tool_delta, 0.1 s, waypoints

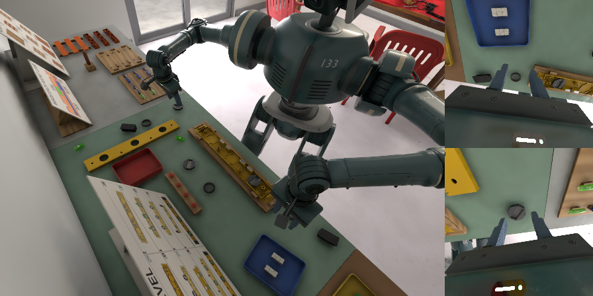R -174 659 799, 17 97 16, -69 0 72, 51. L 193 594 255, 0 100 1, -63 -1 78, 45. Base. Camera 707, 4 77 63, 100 -5 0

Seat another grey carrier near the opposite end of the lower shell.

R501495523499500497500 L500500500501500499500 B500500500
